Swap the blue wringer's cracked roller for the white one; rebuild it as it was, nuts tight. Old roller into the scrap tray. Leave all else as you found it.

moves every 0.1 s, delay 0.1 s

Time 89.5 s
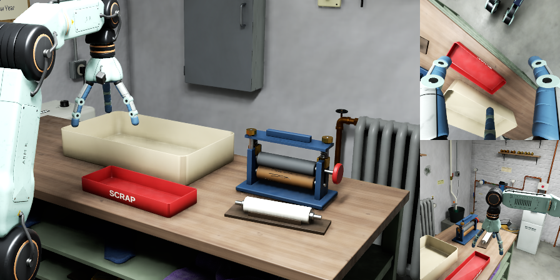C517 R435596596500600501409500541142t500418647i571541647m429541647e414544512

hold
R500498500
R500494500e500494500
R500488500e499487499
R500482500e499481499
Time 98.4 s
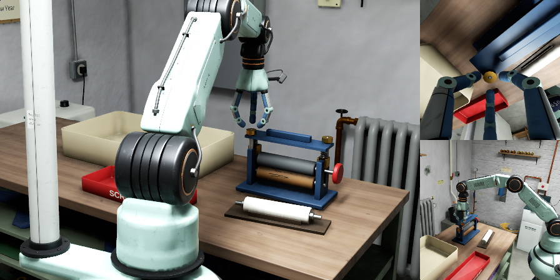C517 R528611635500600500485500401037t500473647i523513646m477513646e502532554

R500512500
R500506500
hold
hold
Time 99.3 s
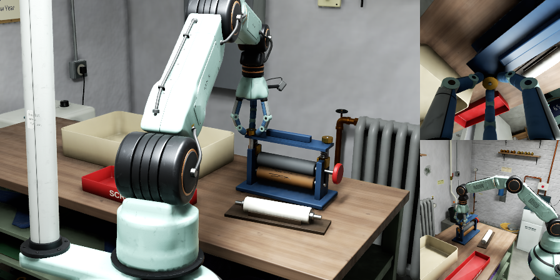C517 R528616635500600500485500401029t500478647i520512646m481511646e502533555

Ri496497500m504498500
Rt500506497i495497497m506497497
Rt500512495i489494494m511493494
R500500500499498500500t500516493i484491491m516491491
R500500500500491500500
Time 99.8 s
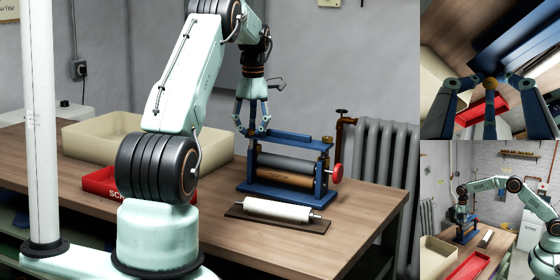C517 R528616635500600500485500401024t500480647i517510646m482510646e502533555

R500500500500481500500t500514494
R500499500500466500500
R500499500500452500500
R500499499500447500500
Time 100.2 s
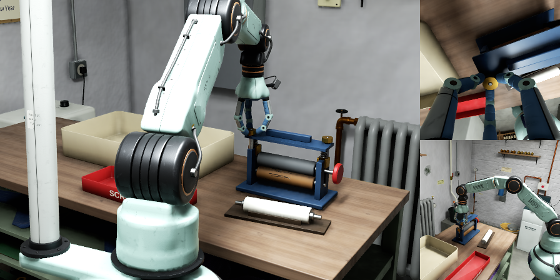C517 R528616635500600500525500403023t500481647i517511646m483510646e502534555

R500499499500446500500
R500499500500446500500
R501499500500447501500
R501499500500445501500
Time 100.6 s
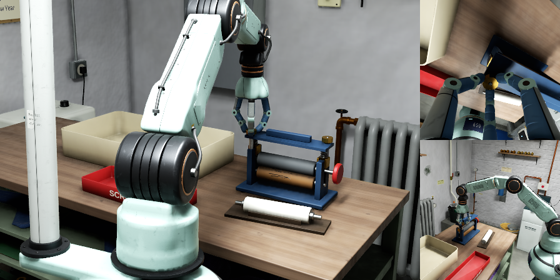C517 R528616635500600500588500452023t500481647i517511646m483510646e502533555

R501499500500446500500
R500499500501446500500
R500499500500446501500
R501499500500446500500i486490492m516491491
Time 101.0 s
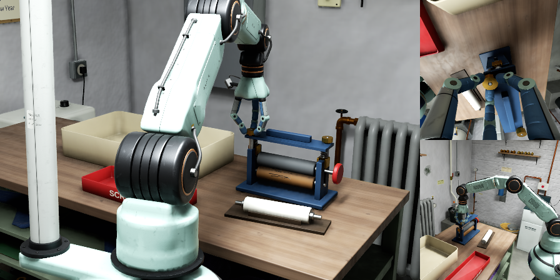C517 R528616635500600500595500532023t500481647i517511646m483510646e502533555

R501500500500446500500
R500499500500445500500
R500499501500445501500
R500499501500446501500
